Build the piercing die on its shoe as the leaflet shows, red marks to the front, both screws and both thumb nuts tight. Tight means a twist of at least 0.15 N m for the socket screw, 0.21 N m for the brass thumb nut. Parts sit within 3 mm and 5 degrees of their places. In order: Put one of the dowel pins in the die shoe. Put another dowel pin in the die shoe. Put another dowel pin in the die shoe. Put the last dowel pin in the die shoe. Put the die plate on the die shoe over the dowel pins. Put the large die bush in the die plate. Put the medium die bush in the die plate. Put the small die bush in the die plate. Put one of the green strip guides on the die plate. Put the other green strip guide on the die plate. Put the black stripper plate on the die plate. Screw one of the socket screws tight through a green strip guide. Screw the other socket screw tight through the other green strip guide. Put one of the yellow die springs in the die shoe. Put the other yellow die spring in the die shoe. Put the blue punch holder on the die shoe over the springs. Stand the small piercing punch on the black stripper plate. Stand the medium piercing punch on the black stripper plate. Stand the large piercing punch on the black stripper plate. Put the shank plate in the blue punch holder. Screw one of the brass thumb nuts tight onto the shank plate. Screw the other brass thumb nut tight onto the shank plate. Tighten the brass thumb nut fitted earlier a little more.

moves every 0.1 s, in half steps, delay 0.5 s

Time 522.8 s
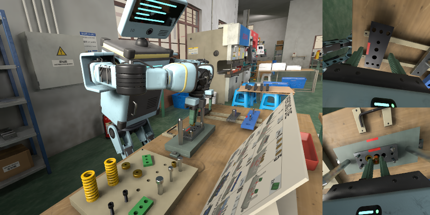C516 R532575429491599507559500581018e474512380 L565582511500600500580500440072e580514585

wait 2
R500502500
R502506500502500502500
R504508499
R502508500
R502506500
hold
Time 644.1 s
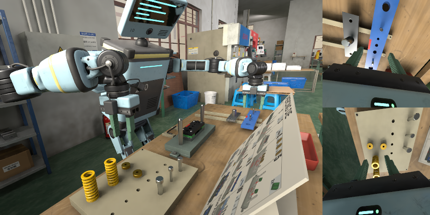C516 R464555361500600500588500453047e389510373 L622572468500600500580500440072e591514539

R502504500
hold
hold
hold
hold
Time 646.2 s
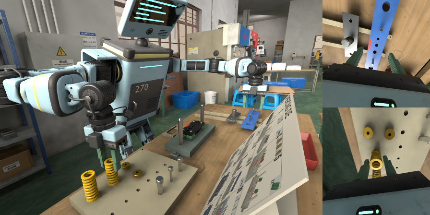C516 R456574353500600500590500456033e383512376 L623572468500600500580500440072e591514539

R502456502
R507430509
R515414518
R528412530
R540420542500498502500
R551432554e550488475
R558442561500498500500
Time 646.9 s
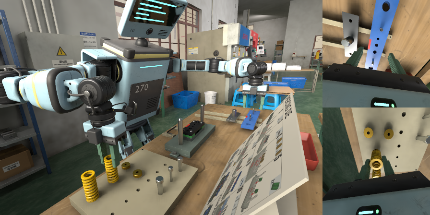C516 R456569353500600500590500456033e383511376 L623572468500600501580500440072e591514539

R563454566
R566466570500498500500
R568472573500498500500
R570478573500498500500e586482482
R570484575e585468488
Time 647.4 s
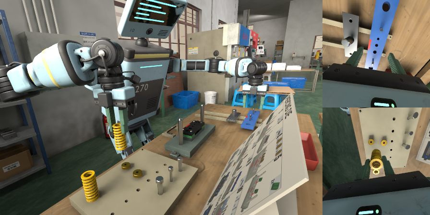C516 R465548363500600500590500456033e391509372 L622572468500600501580500440072e591514539

R570488575500498498500e582462494
R570492575e587464501
R572494573502498500500e590460507
R572498573502496500500e593466514
R572500573e594478518
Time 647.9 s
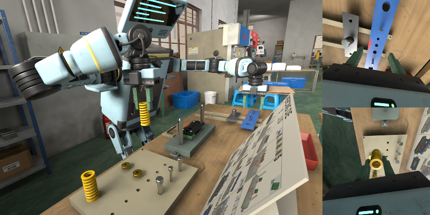C516 R484538383500600500591500458033e413506366 L623572468500600501580500440072e591513539

R570500575500498498500
R570498575
R572498575500498498500
R572500575
R572502573500498500500
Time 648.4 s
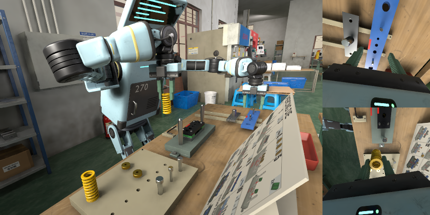C516 R504536404499600501592501460033e438496367 L623572468500600501580500440072e591513539

R572502573
R570502575500496498500
R570502575e571490565
R566504570e567492569
R561508564500498498500e555498563
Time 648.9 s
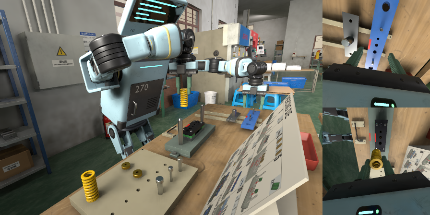C516 R523536425500600501592500461033e464493376 L623572468500600500580500440072e591514539

R539520540
R516524516
R504520503
R500510498
hold
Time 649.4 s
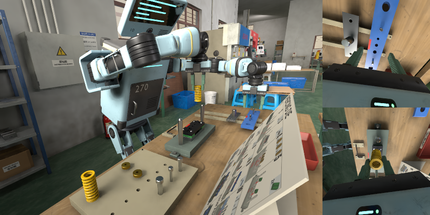C516 R543537445500600501593500463033e486491394 L623572468500600500580500440072e591513539

hold
hold
hold
hold
R502510500500500502500
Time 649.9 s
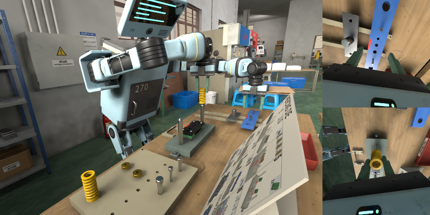C516 R548542451501600501593500464033e491494399 L622572468500600501580500440072e591514539

R504522501
R504530503500500502500
R502534500
R500550500
R500564500
R502568500
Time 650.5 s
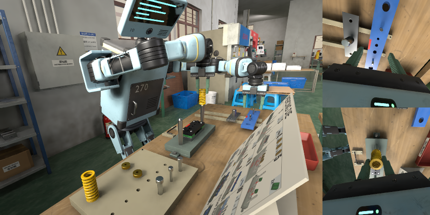C516 R548544451500600501593501464033e491494399 L622572468500600500580500440072e591514539

R502568500e502530500
R502562500
R502552500
R502538500
R502524500
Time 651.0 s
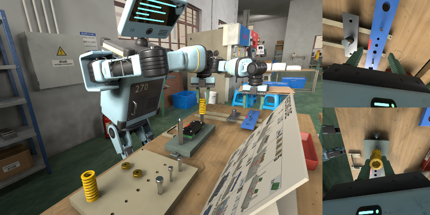C516 R549558451499600500593501464033e492501399 L622572468500600500580500440072e591514539

R502510500
hold
hold
R502500500500500500514
R502500500500500500510
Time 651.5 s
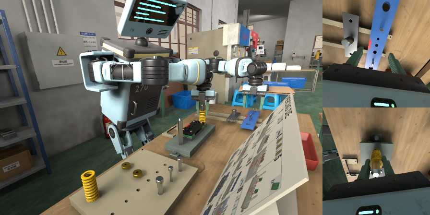C516 R548572451499600501593501464033e492509399 L622572468500600501580500440072e591513539

hold
R500498500
hold
hold
hold
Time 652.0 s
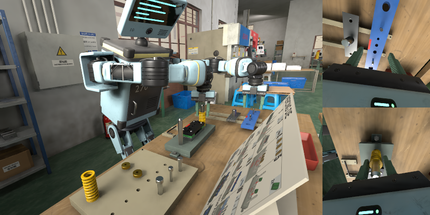C516 R549573451499600501593501464046e492510399 L622572468500600500580500440072e591513539

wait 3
R500480500
R498454500
R495428495
R486416486500500500505e488450486
R465432464
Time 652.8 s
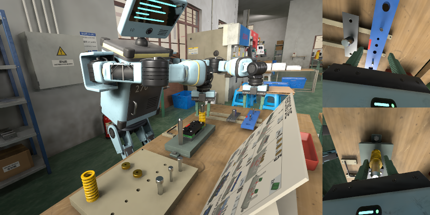C516 R549573451499600501593501464043e492510399 L623572468500600500580500440072e591513539

R444458441
R434482428
R429496423
R427502422e418500437
R428500425e413498443
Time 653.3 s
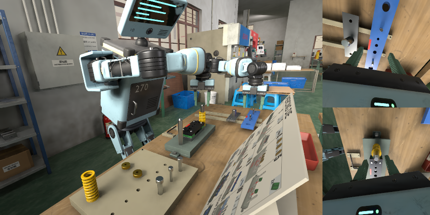C516 R547556449500600500593500464048e491502397 L623572469500600500580500440072e591513539

R428500425e411500448
R427502422
R429500423
R429500423
R429502423
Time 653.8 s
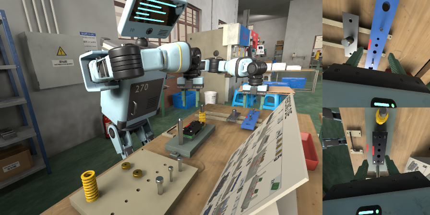C516 R528553428500600501593500464048e472500379 L623572468500600500580500440072e591514539

R429500423
R428500425e396502491
R428500425e399498499
R429500423
R429502423
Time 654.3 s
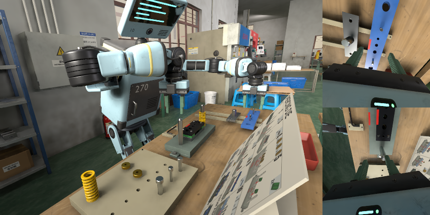C516 R508553407500600501593500464048e445501367 L623572468500600500580500440072e591514539

R429502423
R429502423
R428504425500500500500
R428506425
R431506423
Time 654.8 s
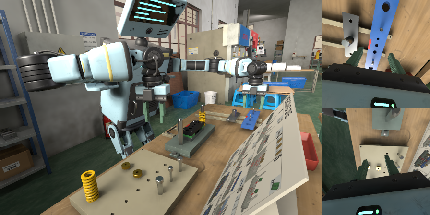C516 R488553385500600500593500464048e416503365 L622572468500600500580500440072e591513539

R431506423
R431510423
R430514425
R436522430
R443530437
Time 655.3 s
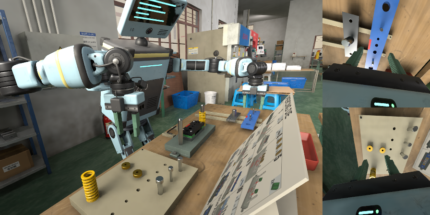C516 R467554364500600500593500464048e393506371 L622572468500600500580500440072e591513539

R465534461
R488534486
R500524498
R500512500
hold
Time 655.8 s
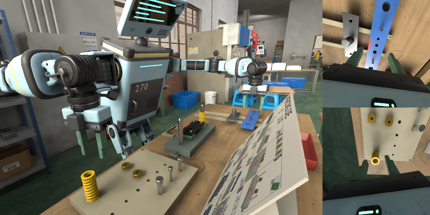C516 R449559343499600500593501464048e381507377 L622572468500600500580500440072e591513539

hold
hold
hold
hold
R500512500500500498500
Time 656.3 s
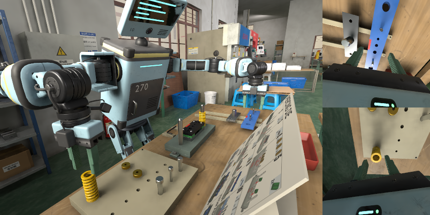C516 R445565340499600500593501464048e379508378 L623572468500600500580500440072e591513539

R500524500
R500528500
R500528500
R500526500
R500522500
R500512498
R500506500
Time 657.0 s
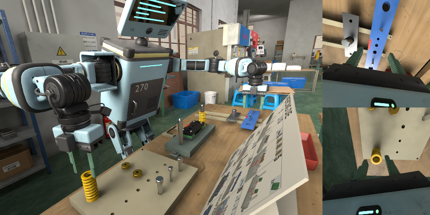C516 R445568340500600500593500464048e379508378 L622572468500600500580500440072e591513539

hold
hold
R500500500500500500460
R500500500500500500460
R500500500500500500460
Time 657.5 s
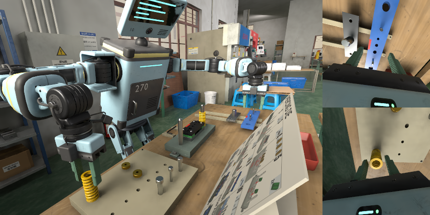C516 R445574340500600500593500464048e379509378 L622572468500600500580500440072e591513539

hold
hold
hold
R500480500
R502458500
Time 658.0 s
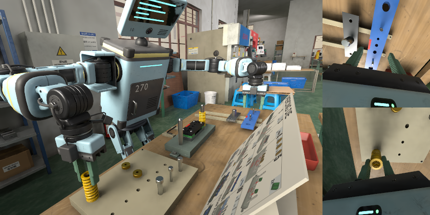C516 R445574340500600500593500464032e379509378 L623572468500600500580500440072e591513539

R505432505
R510414512
R521408523
R533412533
R546424543e529484480
R555436553e535482479
R562448560e546482476
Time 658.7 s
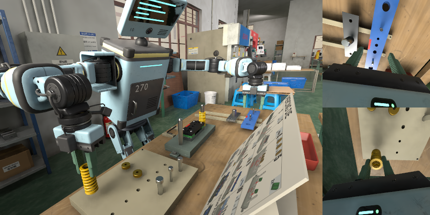C516 R446565340500600500593500464031e379508378 L622572468500600500580500440072e591513539

R567462565e552482475
R571472565500500500500
R573482567
R573490569
R573496569
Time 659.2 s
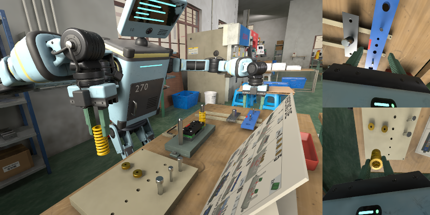C516 R456543350500600500593500464031e385504375 L623572468500600501580500440072e591513539

R575498570e573480485
R575498568
R575500570
R573502569
R573500569
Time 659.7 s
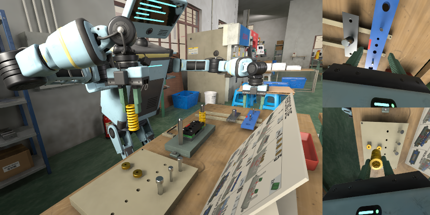C516 R476536369500600500593500464031e401500368 L623572468500600500580500440072e591513539

R573502567
R571506565
R562510558e577490515
R539518536
R516524515
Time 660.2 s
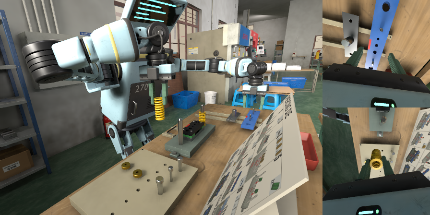C516 R497536388500600500593500464031e424496365 L623572468500600501580500440072e591513539

R502520502
R500508500
R500502500
hold
hold
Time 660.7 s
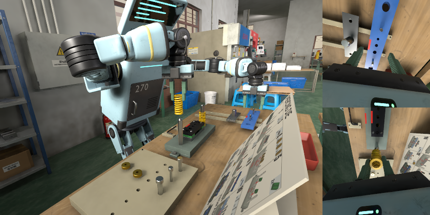C516 R514539404500600500593500464031e446494369 L623572469500600500580500440072e591513539

hold
hold
R502510500
R504522501
R502532500498500500500
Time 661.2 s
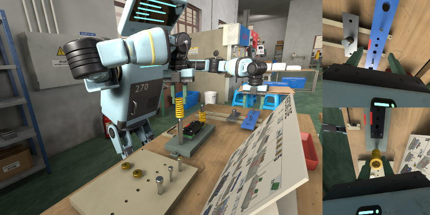C516 R514542405500600501593500464031e446496368 L623572468500600500580500440072e591513539

R500536500
R500550500
R500562500
R502568500e500528498
R502568500
R502562500
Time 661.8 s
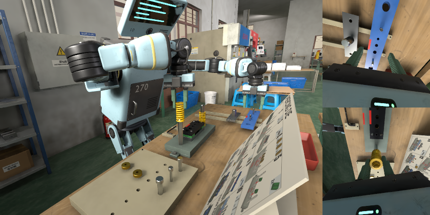C516 R515547405500600500593500464031e447498368 L623572468500600500580500440072e591513539

R502556500500500500500
R502540500
R502522500
R502510500
hold
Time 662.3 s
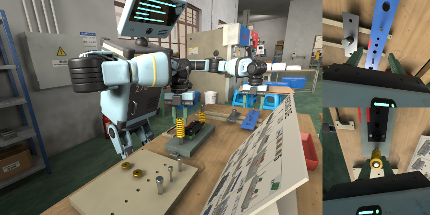C516 R514565404500600500593500464031e447506368 L622572468500600500580500440072e591513539

hold
hold
R500500500500500500500
hold
hold
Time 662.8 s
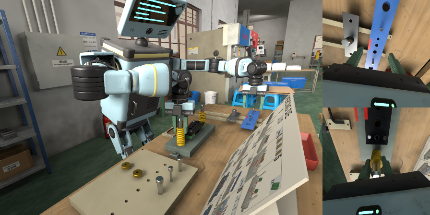C516 R514573404500600500593500464031e447511368 L622572468500600500580500440072e591513539

hold
R500500500500500500514 L500516500
R500500500500500500512 L500534500
L500544500
L500546500
L500544500
L500540500
L502532500
L500526500
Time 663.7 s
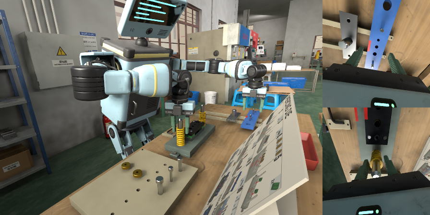C516 R514573404500600500593500464043e447511368 L622577468500600501580501440072e591515538

L500516500
L500508500
L500504500
hold
hold
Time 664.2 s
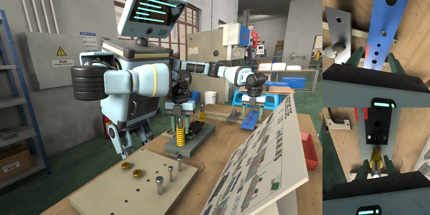C516 R514573404500600500593500464043e447511368 L623588468500600501580501440072e590520537

L500500500500500500460
L500500500500500500460
L500500500500500500460
L500500500500500500460
L500500500500500500490
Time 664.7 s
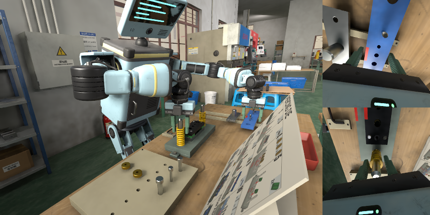C516 R514573404500600500593500464043e447511368 L623590468500600500580500440072e590522537

L500500500500500500490
L500500500500500500490
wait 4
R502478500 L500478500
R502454500 L500454500
R498430498498498500500 L498420500e505460509
R492420487498494500486 L492398503e506452513
R484432455500486500500 L485388506e505452519
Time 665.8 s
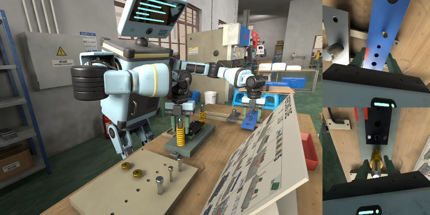C516 R514573404500600500593500464043e447511368 L623590468500600500580500440058e590522537

R477458424502476502500 L476394511e503458523
R474478403502468500500 L463400519e501460533
R471494397500464500500 L445412528e500466542
R469502396500464500500 L427436540e496478554
R471504395500464500500 L415458544e493486558
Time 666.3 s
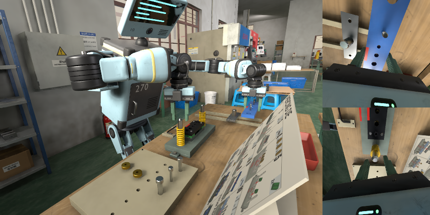C516 R514557402500600500594500467033e446504367 L622572469500600500580500440058e591515539

R473516397500464500500 L404480536e495494550
R474532401500466502500 L397494525e497502536
R478548418498472500500 L395496501e499498504
R485560439498480498500 L396494477e504494474
R491562466500490500500 L399498459e506496446
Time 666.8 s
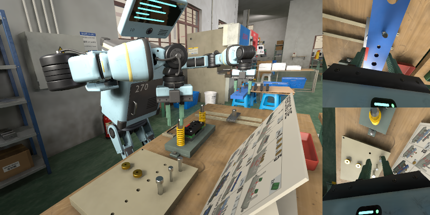C516 R506553374500600501600500498029e431503365 L607550477501600500580500440058e591506550

R498548490 L407498446e507496428
R502524500498498500500 L415496433e503492413
R500516502 L417500429e496494402
L422494424e490492402
L425496420e483494398
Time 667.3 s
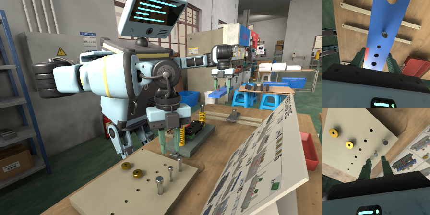C516 R500565352500600501597500523029e424507365 L580549478500600500580500441058e591504554

L427498418e476494399
L429496419e468494400
L431498419e462496403
L431498421e457494409
L433502423e452498414
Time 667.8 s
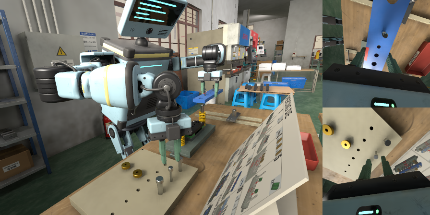C516 R500571352499600500597501524029e425510365 L557549459500600501580500440058e590503530

L440506430e452502426
L462514456e468506455
L485524482e487512482
R500500502 L497518495e499510496
L500506500e500502500
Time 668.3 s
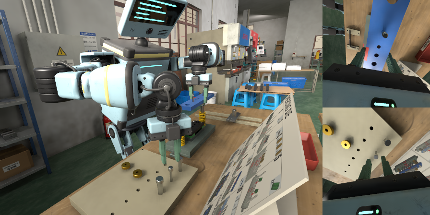C516 R500571352499600500597501524029e425510365 L538550436500600501580501440058e581502503

Le502500502
hold
hold
L502496500
hold
